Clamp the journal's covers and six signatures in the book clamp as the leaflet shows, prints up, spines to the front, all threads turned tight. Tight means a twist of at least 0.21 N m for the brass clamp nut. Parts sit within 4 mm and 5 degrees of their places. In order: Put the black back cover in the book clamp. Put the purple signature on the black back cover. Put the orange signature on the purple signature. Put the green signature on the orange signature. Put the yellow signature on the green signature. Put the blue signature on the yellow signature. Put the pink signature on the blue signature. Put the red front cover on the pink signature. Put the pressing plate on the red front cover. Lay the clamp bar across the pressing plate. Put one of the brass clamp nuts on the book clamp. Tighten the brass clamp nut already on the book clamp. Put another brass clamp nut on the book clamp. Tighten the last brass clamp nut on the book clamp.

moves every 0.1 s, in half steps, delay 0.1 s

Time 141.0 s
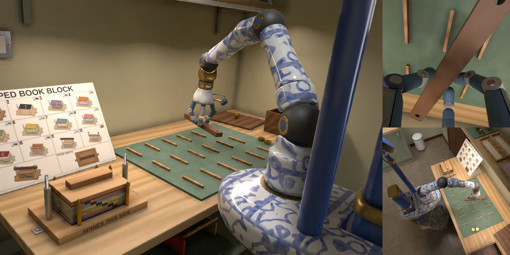C517 R514593571497599510409501458028t500472647i514513643m486513643e556492504

R444482407499526499500
R444482407499526499500
R444484407499526499500
R444484407499526499500
R446482409497528500500
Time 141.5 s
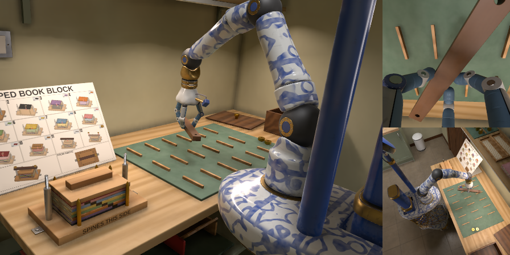C517 R499588546501599511402503481028t500472647i514513643m486513643e548484489

R444482407497528500500
R444482407499526499500
R444482407499526499500
R444480410500528500500
R443482409500528500500
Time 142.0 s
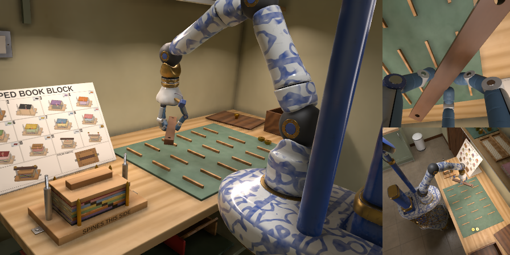C517 R484584521504599510400503507028t500472647i514513643m486513643e542480477

R444484407499526499500
R444484410497526500500
R444486410499526501500
R444488407500528500500
R444490407499528499500
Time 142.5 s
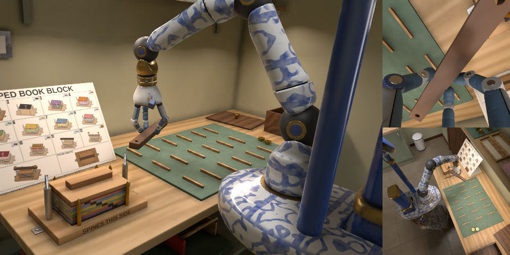C517 R469580496507599509405504531028t500472647i514513643m486513643e534481468

R444492407499526499500
R444494407497526500500
R443494406499528501500m505490496
R441496407500528500500
R444496407499526499500
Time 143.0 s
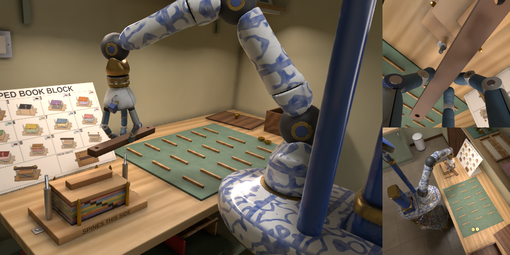C517 R454578471509599506416505554028t500472647i514513643m486513643e523486460

R444496407497526500500m506491496
R446498411499522501500
R450500418499518501500
R467512442499510501500
R482524470500504500500
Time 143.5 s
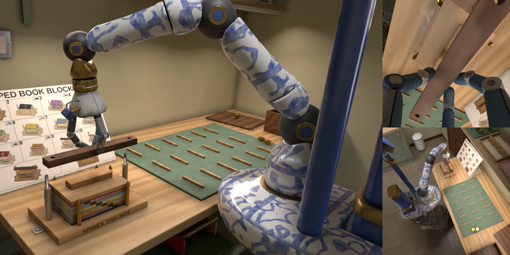C517 R441579449511599504427505568028t500472647i514513643m486513643e512494452

R494518489
hold
R500498500499500501500
hold
R500500503
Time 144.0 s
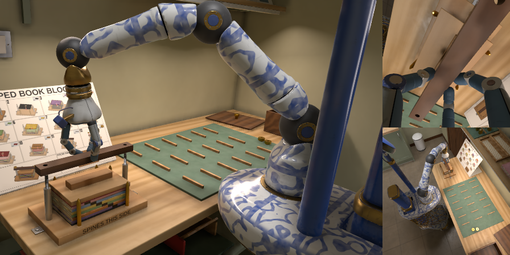C517 R440581447510599503427505569028t500472647i514513643m486513643e511496451

R502506504
R500512506499502501500
R499516504
R500516503
hold
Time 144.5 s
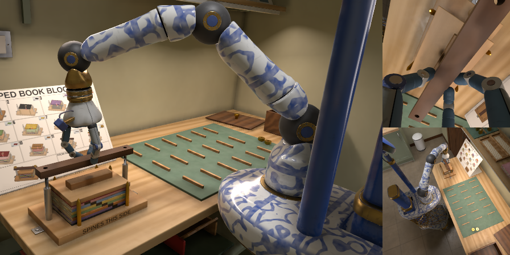C517 R440584448510599503428505569027t500472647i514513643m486513643e511497452

hold
hold
R500514500
R500530500
R500534500
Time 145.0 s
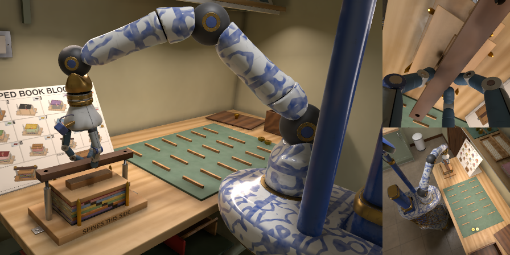C517 R440588448510599503428505569027t500472647i514513643m487513643e510498452

R500528500
R501516501
R500506500
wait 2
R500500500t500508497i497496498m503496498
Rt500501500i500500501m501500500
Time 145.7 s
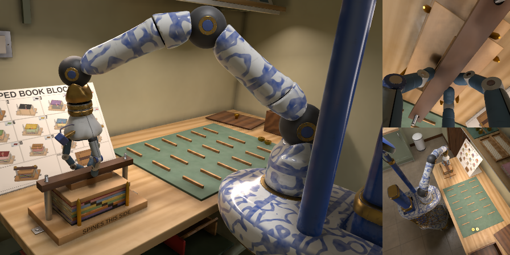C517 R440592448510599503428505569027t500472647i513513643m487513643e509499452

Rt500499500i501500500m499500500
Rt500498500i502500500m498500500
Rt500498500i502500500m497500500
Rt500498500i503501500m497501500
Rt500494500i511503502m489504502
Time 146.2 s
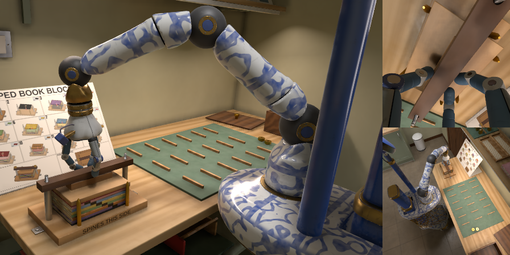C517 R440592448510599503428505569033t500469647i515514644m485514643e509499452

Ri512503502m488503502
Rt500498499i510502502m489502502
Rt500501500i506501502m494500502
Ri504500501m496500501
Rt500501500m498500501
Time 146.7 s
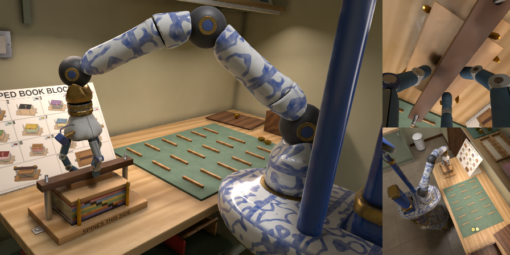C517 R440592448510599503428505569051t500466647i529517647m471517646e509499452

hold
hold
R503476503t500501500i499500500m501499500
R507452507t500505499i494497499m505497499
R528440526500496500500t500502500i498499500m502499500
R547444546500490500500t500503499i497498499m503498499
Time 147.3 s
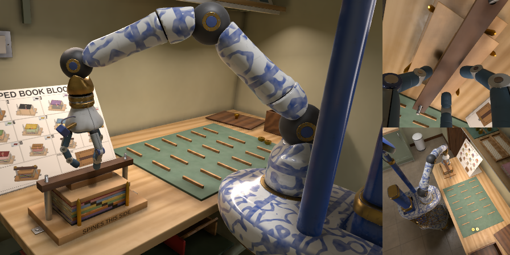C517 R442584451510599503427505568045t500469646i526515646m474515646e513494453

R565466563500484500500t500507498i491495497m509495497
R575488572500480500500t500501500i499499500m502499500
R579498576500478500500t500504499i494496498m506496498
R579500576500478500500t500497502i504502502m496502502
R578502575500478500500
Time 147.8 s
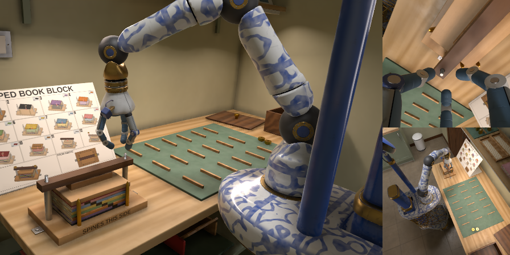C517 R462580470507600504416504554035t500473645i521512645m479512645e530482460

R576504574500478500500t500497501i505503502
R579504576500478500500
R578506575500478500500
R576508574500478500500
R576508574499480499500
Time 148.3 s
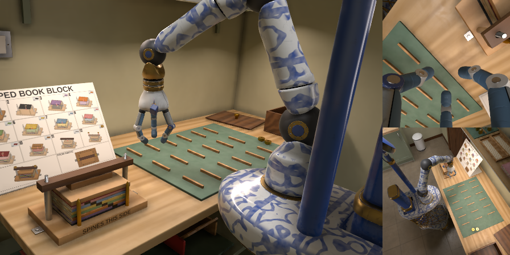C517 R482582489505600504407503536043t500470646i526515647m475514647e544475464

R578510575500478500500
R578512575500478500500
R578512575501478499500
R576512574501478499500
R576512574500478500500
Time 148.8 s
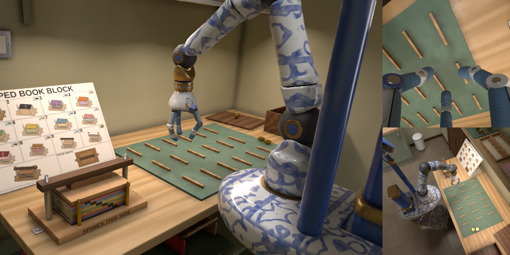C517 R503585510504600505401503516043t500470646i526515647m475514647e553473467

R576510574499478499500
R578512575499478499500
R578512575500478500500
R578512575500478500500
R576512574500478500500
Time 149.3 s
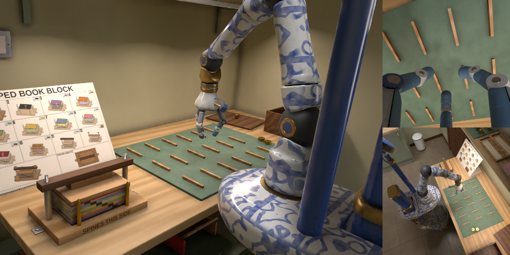C517 R524588530502600504400502496043t500470646i526515647m475514647e558474475

R575512575500478500500
R576512576500478500500
R576512574500478500500
R578512575500478500500
R576512574500478500500
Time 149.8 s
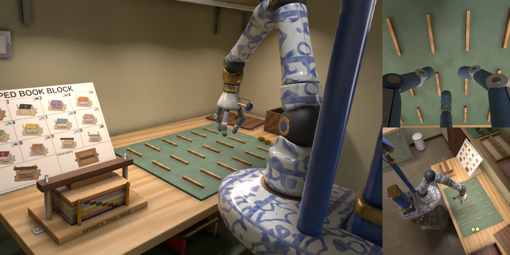C517 R545591550501600503403501475043t500470646i526515647m475514647e564478487

R576512574500478500500
R576512574500478500500
R578512575500478500500
R578512575501478499500
R576512576501478499500
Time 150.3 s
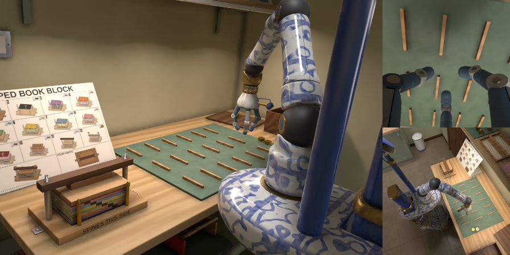C517 R566595570500600501410500456043t500470646i526515647m475514647e573487501

R576512576499478499500
R576512574499478499500
R578512575501478499500
R576514574501480499500
R572520569500484500500
